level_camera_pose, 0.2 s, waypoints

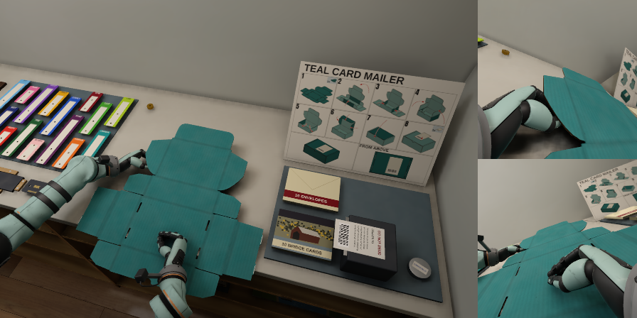R -218 753 335, -68 41 61, 65 -3 76, 0, tips 12 35 104, 18 42 105, 3 41 105. L -268 756 569, 91 34 -23, -19 -14 -97, 0, tips 12 -37 103, 18 -45 106, 4 -42 105. Base. Camera 1617, -2 79 62, 100 2 0
R445688334432541561565497576000t500500500i500500500m500500500 L433689392591534477481486403000t500500500i500500500m500500500 B500500500

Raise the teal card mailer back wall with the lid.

R445691335433541561566497575000t500503499i500498499m500499500 Lt500498499i499502499m500501500
